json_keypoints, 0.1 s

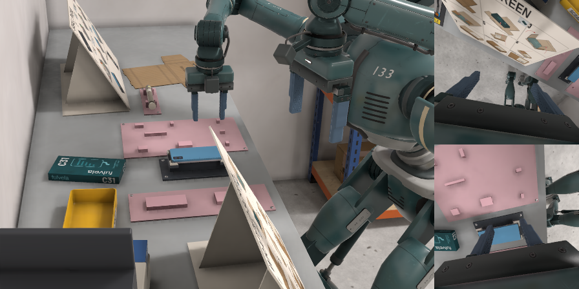R 398 -230 895, 0 0 -100, -96 27 0, 56. L 442 273 1113, 0 0 -100, 0 -100 0, 110. Base. Camera 1015 1062 1570, -39 -79 -47, -90 43 2
{"right": {"points": [397.8, -229.1, 1015.0, 433.9, -239.8, 894.9, 361.2, -219.5, 895.0]}, "left": {"points": [441.9, 273.2, 1232.7, 442.0, 208.1, 1112.7, 441.9, 338.1, 1112.6]}, "base": [0.0, 0.0, 0.000]}

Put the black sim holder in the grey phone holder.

{"right": {"points": [375.0, -235.4, 1051.0, 429.5, -252.2, 930.6, 318.3, -221.0, 931.3]}, "left": {"points": [441.9, 273.3, 1232.5, 442.0, 208.2, 1112.5, 441.9, 338.2, 1112.4]}, "base": [-0.1, -0.1, 0.000]}
